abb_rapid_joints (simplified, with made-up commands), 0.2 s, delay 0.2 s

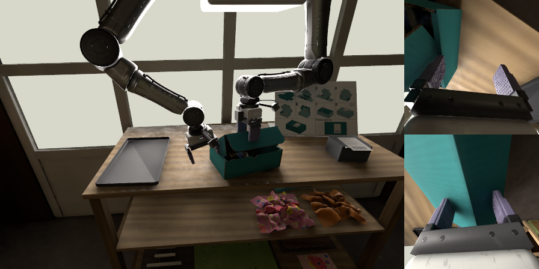R joints -2 14 -109 104 -1 -91 8, -103 8 161, -8 -1 -100, -98 -19 9, 75. L joints -26 42 -77 101 -24 -45 105, -94 170 83, 4 -21 -98, -19 96 -21, 94. Torso joints 688. Base. Camera -750 259 480, 90 -11 -43, -13 -99 -2
T_ROB_R: MoveAbsJ [-1.5,14.3,-109.4,104.4,-1.3,-90.6,7.9], v10, fine, tool0;
T_ROB_R: g_MoveTo 74.8;
T_ROB_L: MoveAbsJ [-25.7,41.9,-77.2,100.7,-24.0,-44.8,105.2], v10, fine, tool0;
T_ROB_L: g_MoveTo 93.9;
Set_torso [688.5];
Set_base [0.0,0.0,0.0];

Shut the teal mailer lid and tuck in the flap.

T_ROB_R: MoveAbsJ [-2.4,12.6,-116.5,98.7,-20.4,-92.2,15.2], v150, fine, tool0;
T_ROB_R: g_MoveTo 54.8;
T_ROB_L: MoveAbsJ [-25.4,40.9,-77.3,99.6,-23.6,-46.2,104.5], v30, fine, tool0;
T_ROB_L: g_MoveTo 94.0;
Set_base [0.0,0.1,0.0];
